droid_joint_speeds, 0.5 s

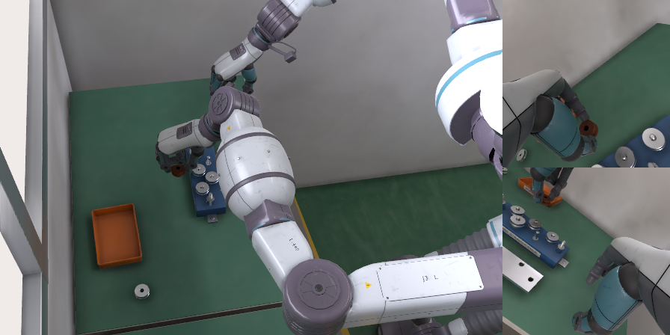R joints 26 121 -19 122 76 -17 41, 614 -480 89, 3 1 -100, 99 16 3, 34, tips 21 21 153, 21 96 155, 9 54 93. L joints 119 4 -86 88 46 -87 81, 770 -254 101, 4 1 -100, -100 6 -4, 13, tips 21 -35 153, 23 -82 154, 9 -56 79. Torso joints 333. Camera 805 627 1265, -14 -59 -80, -99 16 6

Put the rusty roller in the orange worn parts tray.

[0.00, 0.00, 0.00, 0.00, 0.01, 0.00, 0.00, 0.71, 0.000, 0.000, 0.000, 0.000, 0.000, 0.000, 0.000, 0.000, 0.000, -0.02, 0.21, 0.02, -0.28, 0.13, 0.45, -0.58, 1.00, 0.000, 0.000, 0.000, 0.000, 0.000, 0.000, 0.000, 0.000, 0.000, -0.001]
